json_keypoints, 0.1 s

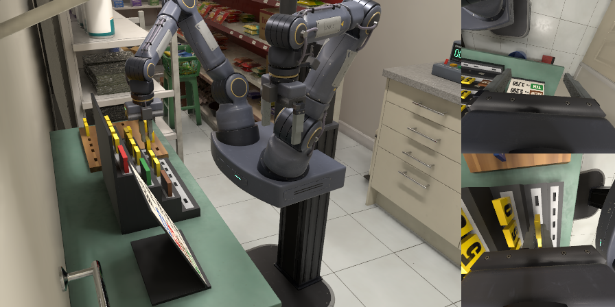R 414 -117 159, 0 0 -100, -99 10 0, 11. L 241 361 331, 0 0 -100, 0 100 0, 110. Base. Camera 788 1099 724, -44 -78 -45, -87 49 0
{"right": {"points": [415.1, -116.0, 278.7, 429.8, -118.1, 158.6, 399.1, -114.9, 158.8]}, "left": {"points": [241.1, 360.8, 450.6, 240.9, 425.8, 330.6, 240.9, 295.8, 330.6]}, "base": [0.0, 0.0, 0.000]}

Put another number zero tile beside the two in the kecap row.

{"right": {"points": [415.6, -113.2, 268.0, 425.2, -114.2, 148.0, 405.3, -112.2, 148.0]}, "left": {"points": [240.9, 360.5, 450.6, 240.8, 425.6, 330.7, 240.8, 295.6, 330.6]}, "base": [-0.1, -0.2, 0.000]}
